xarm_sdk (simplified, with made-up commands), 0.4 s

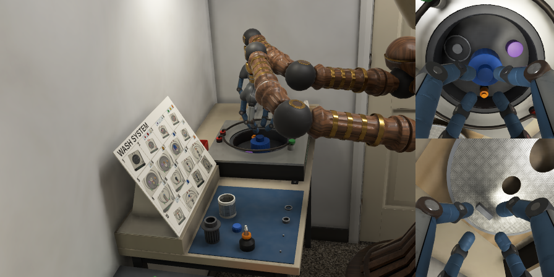R 681 -415 958, 0 0 -100, 9 100 0, 55, tips 0 -37 179, 37 0 179, 0 37 179, -37 0 179. L 636 -45 989, 0 0 -100, 35 94 0, 45, tips 0 32 178, 32 0 179, 0 -32 179, -32 0 179. Camera 507 1494 1679, 19 -88 -43, -98 -17 -10
right.set_servo_cartesian([680.7, -415.4, 958.4, 179.8, 0.1, 174.6])
right.set_gripper_position(238)
right.move_thumb(0.0, -37.0, 179.0)
right.move_index(37.1, 0.1, 178.7)
right.move_middle(0.2, 37.3, 178.9)
right.move_ring(-37.0, -0.3, 179.1)
left.set_servo_cartesian([635.8, -44.9, 988.7, -179.8, -0.1, 159.3])
left.set_gripper_position(194)
left.move_thumb(0.0, 32.1, 178.5)
left.move_index(32.0, -0.1, 178.7)
left.move_middle(0.0, -32.0, 178.8)
left.move_ring(-32.3, 0.2, 179.3)

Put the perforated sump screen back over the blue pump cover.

right.set_servo_cartesian([680.7, -415.0, 950.6, 179.8, 0.1, 174.3])
right.set_gripper_position(236)
right.move_thumb(0.0, -37.1, 179.0)
right.move_index(37.2, 0.1, 178.7)
right.move_middle(0.2, 37.4, 178.8)
right.move_ring(-36.6, -0.3, 179.1)
left.set_servo_cartesian([635.7, -44.9, 988.8, -179.9, -0.1, 159.3])
left.set_gripper_position(193)
left.move_thumb(0.0, 32.2, 178.5)
left.move_index(31.9, 0.0, 178.8)
left.move_middle(0.1, -31.9, 178.8)
left.move_ring(-32.2, 0.1, 179.4)
